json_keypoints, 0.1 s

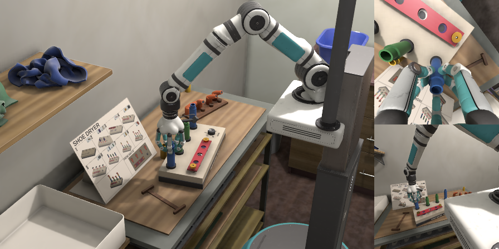R 499 362 156, -1 0 -100, 22 97 0, 25, tips 0 -19 146, 17 -5 145, 11 17 146, -13 17 145, -21 -6 145. Base. Camera -364 1903 1370, 39 -75 -53, -89 -46 0
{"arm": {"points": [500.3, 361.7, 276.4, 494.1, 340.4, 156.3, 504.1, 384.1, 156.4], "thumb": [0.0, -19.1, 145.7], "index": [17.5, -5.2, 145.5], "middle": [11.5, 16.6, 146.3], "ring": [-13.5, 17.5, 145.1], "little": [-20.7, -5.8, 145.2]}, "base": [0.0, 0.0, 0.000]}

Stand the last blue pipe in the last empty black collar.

{"arm": {"points": [500.1, 361.1, 277.1, 494.1, 340.2, 157.0, 503.9, 383.0, 157.1], "thumb": [0.0, -20.2, 145.8], "index": [17.6, -6.2, 145.6], "middle": [11.6, 16.3, 146.0], "ring": [-13.7, 17.8, 145.3], "little": [-20.5, -6.0, 144.9]}, "base": [-0.1, -0.1, 0.000]}
